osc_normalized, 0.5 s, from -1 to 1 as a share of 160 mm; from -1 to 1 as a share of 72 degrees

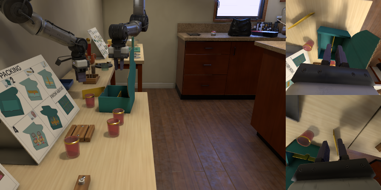R -88 -141 915, 0 0 -100, -87 50 0, 26. L 86 -45 977, 0 0 -100, 91 41 0, 16. Base. Camera 753 -1000 1256, -45 82 -35, 87 49 1

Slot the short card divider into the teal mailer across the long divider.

[0.053, 0.101, -0.138, 0.000, 0.000, 0.000, 0.45, 0.000, 0.000, 0.000, 0.000, 0.000, 0.000, 0.67, 0.000, 0.000, 0.000]
